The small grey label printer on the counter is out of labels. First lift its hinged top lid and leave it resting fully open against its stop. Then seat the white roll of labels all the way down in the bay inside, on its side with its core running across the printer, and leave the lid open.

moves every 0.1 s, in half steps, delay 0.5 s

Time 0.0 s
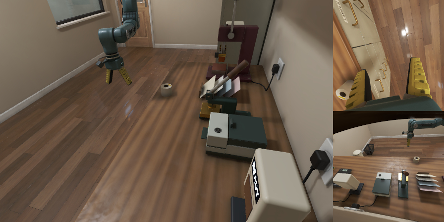C536 R436607458503600494405505530092e451547535

hold
B503500500
B509500500
B518500500
B528499500
B537499499
B545500499
B552500500
B559499500
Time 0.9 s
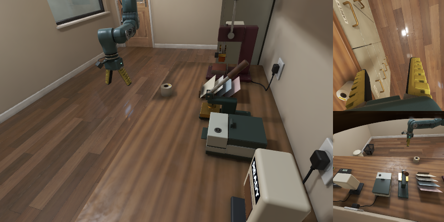C536 R435607455503600494405505530092e450547532

B564499499
B567499499
B569499499
B570499499
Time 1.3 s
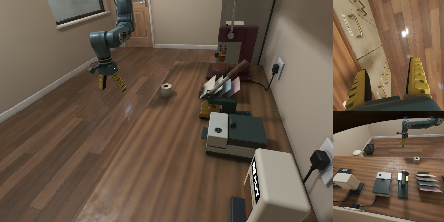C536 R430607438503600494405505530092e445547514

B571499499
B569499500
B567500500
B563500499
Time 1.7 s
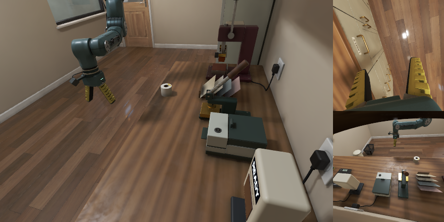C536 R421607410503600494405505530092e436547487

B558499499
B552499500
B545500500
B537500500
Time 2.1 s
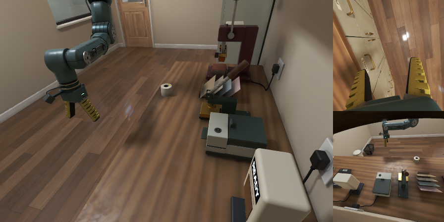C536 R413607382503600494405505530092e428547458

B528500499
B519500499
B509500500
hold
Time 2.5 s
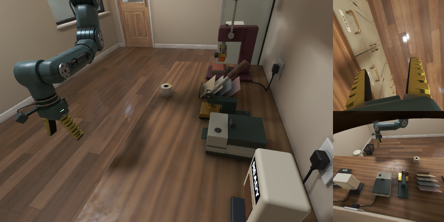C536 R407607360503600494405505530092e422547436

hold
hold
hold
hold
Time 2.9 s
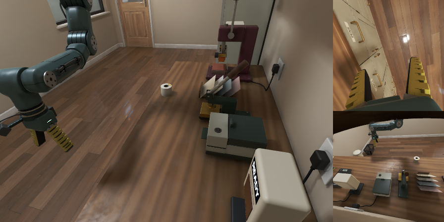C536 R404607351503600494405505530092e419547428

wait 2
Re500506500
hold
Re500512500
R500498500e500516500
Re500518500
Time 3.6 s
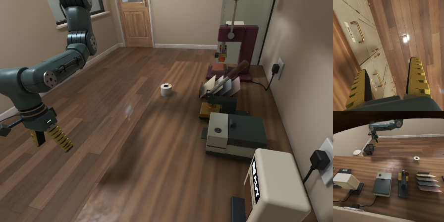C536 R404607352503600494405505530092e419547428

Re499518498
Re499520498
Re499524498
Re501524497
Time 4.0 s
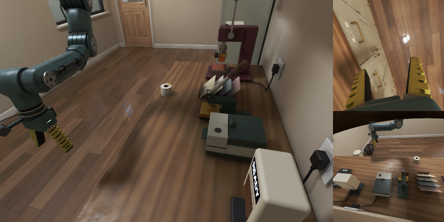C536 R404607352503600494405505530092e419549428

Re500526496
Re500526496
Re500528496
Re499530494
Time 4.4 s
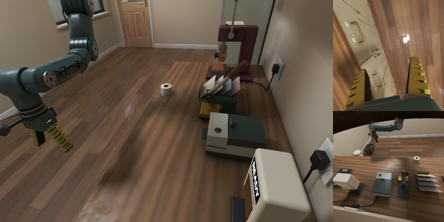C536 R404607352503600494405505530092e419553428

Re501532493
Re500530491
Re500528491
Re500528491
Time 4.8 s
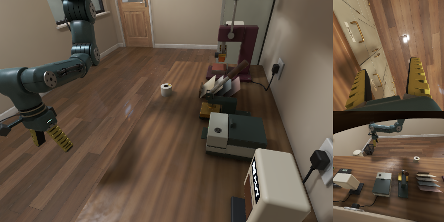C536 R404607352503600494405505530092e419559428

Re500528491
Re500528491
Re499526489
Re501526488
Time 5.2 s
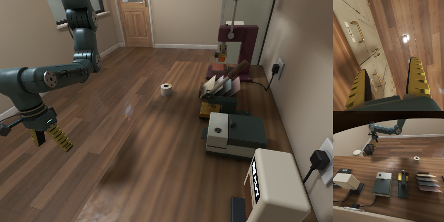C536 R404607352503600494405505530092e419566426

Re501524488
Re500522491
hold
hold
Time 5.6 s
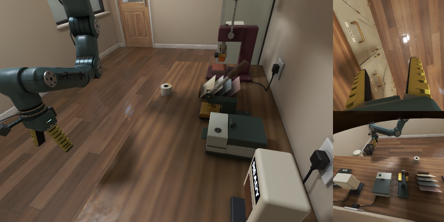C536 R404607352503600494405505530092e419572425

hold
hold
hold
hold
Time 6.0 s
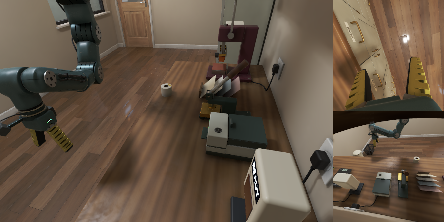C536 R404607352503600494405505530092e419576423

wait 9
R527496504501510497460
R557490506502520495460
R586486509502528490460
R601484512502534487500
R611482514502536487500
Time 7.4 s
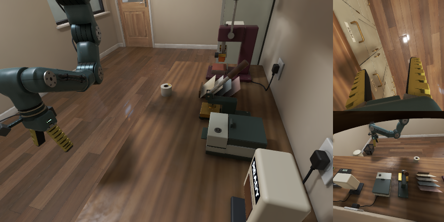C536 R404607352503600494405505530092e419576423

R615482512504538487464
R615482512503538485500
R613482513503538485500
R613480513504538487500
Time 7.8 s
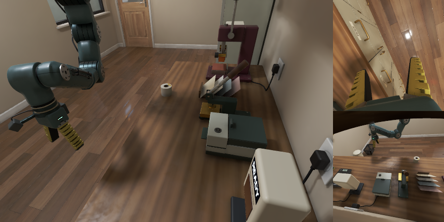C536 R420604353507600494413509548086e422575426

R614480510506538486500
R614480510506538486500
R612482511508538485500
R613482513508536485500
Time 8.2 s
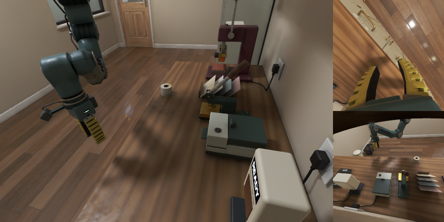C536 R444600356514599493431515570050e425573428

R615482512508536485500
R614480510509536486500
R613480509509536486500
R614480510509534486500
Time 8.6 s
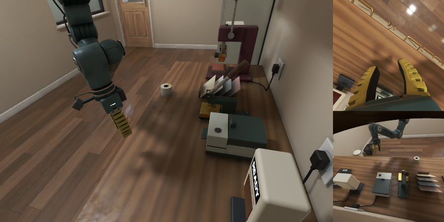C536 R468596359521597492454517587050e430572426

R612480511509532486500
R613478509507530487500
R613478509507528487500
R613478509509526486500
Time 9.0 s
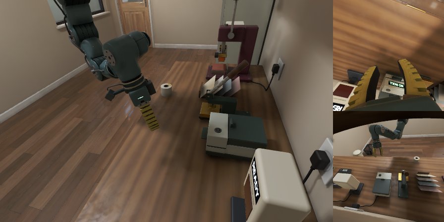C536 R492592361528596491480515597050e438569422

R612478507510526488500
R609478506508526489500
R602480505506522490500
R579486504505518493500
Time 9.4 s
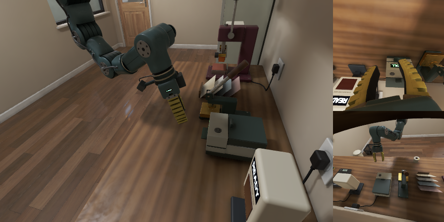C536 R516588363534593490504510599050e450565419

R555488501503512494500
R525494500
R507498501501502497500
hold
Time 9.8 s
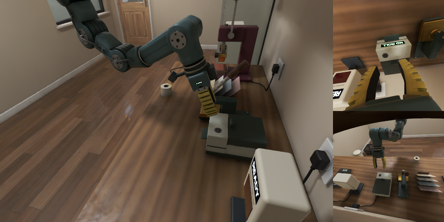C536 R539583365539592489522502598050e463557417

hold
hold
hold
R509518500
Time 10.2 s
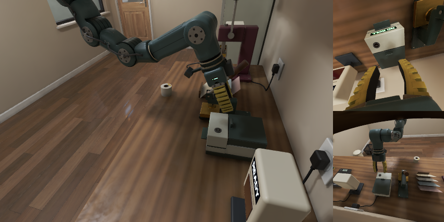C536 R546582365540591489528500596050e468554416

R516538501
R521552501
R522556500
R522554500
R520544499
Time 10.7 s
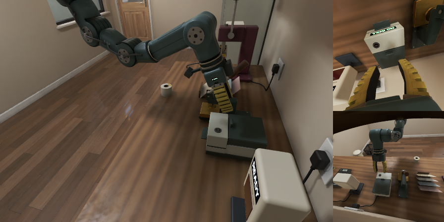C536 R547583365541591488528500596050e468554416

R516534496
R512528496
R506516499
hold
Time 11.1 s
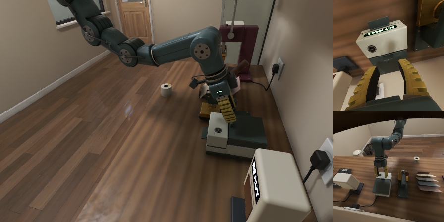C536 R552595365540591489528500596050e469554416

hold
R500500500500502500464
R500500500
hold
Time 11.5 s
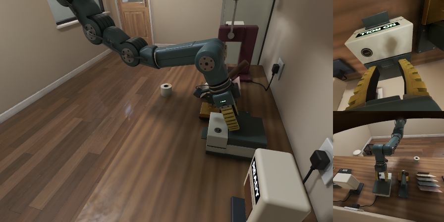C536 R554600364541591489528500596050e471553416

hold
hold
hold
hold
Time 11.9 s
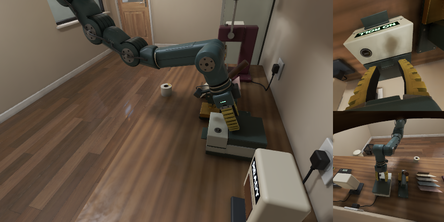C536 R554600365541591488529500596040e471553416

hold
R508490498499498498500
R516476496497498495500
R529456491496500488500
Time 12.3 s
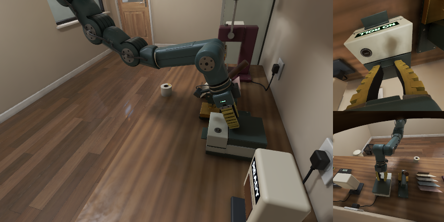C536 R554600365541591488529500596028e471553416

R541444488494500485500
R552444484496500484500
R559450483496500484500
R562462481495500482500
R563472483494500480500
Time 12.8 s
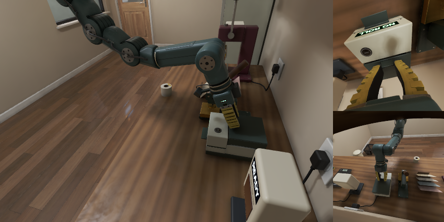C536 R555597364542590488528500596029e472552416

R567482481493500479500
R567490481492500477500
R557498484493500479500
R543504487495500482519
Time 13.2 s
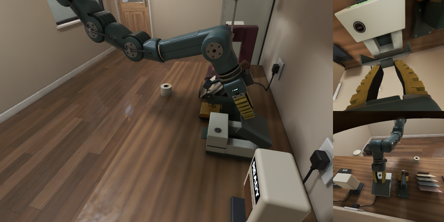C536 R566586361551585485528500596029e477545414

R523504492498500488500
hold
R500500500499500498500
R500496500
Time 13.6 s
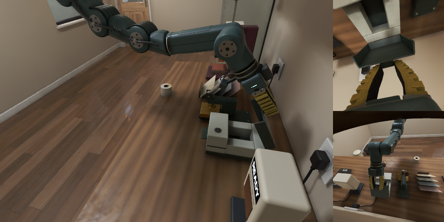C536 R580582357563576481528500596029e483537412

R490478503
R474464507
R452482512
R439516516499500498500
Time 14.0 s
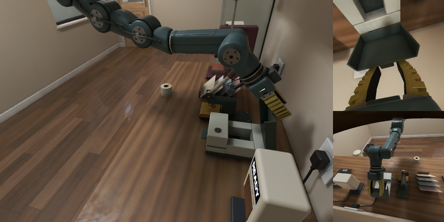C536 R584583356568571480528500596045e484536411

R457550513499500494500
R491564505497500490500
R523546492496500488500
R539522489497500490500
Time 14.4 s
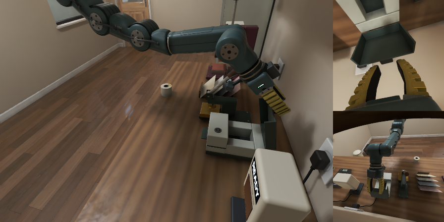C536 R580578357568570480528500596045e479543413

R543506487498500492500
R537506489
R528508492499500498500
R524504494
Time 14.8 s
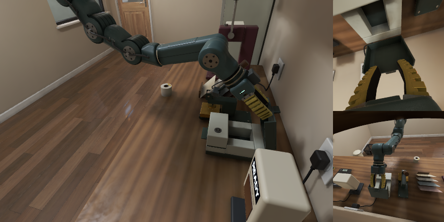C536 R574588359571567479528500596045e473552415

R512506498
hold
hold
hold
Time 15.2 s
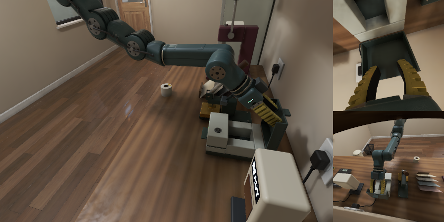C536 R582590356574563478528500596045e480544413

R478498509501496502500
R450500521501494506540
R419506535502492512540
R410500543503488514540
